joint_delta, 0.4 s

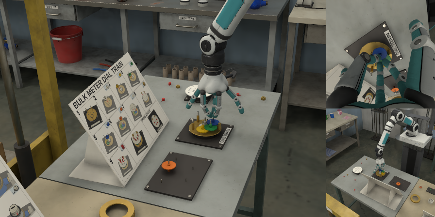R joints 15 47 101 4 34 -114, 565 -119 84, -4 5 -100, -10 99 6, 6, tips 0 -11 146, 94 -31 142, 7 8 147, -8 8 147, -97 -32 142. Torso joints 824. Base. Camera 148 1213 852, 37 -80 -47, -92 -40 -4

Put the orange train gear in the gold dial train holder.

R500490504499508501509t500496501i516495489m503505499r499504500l486495488
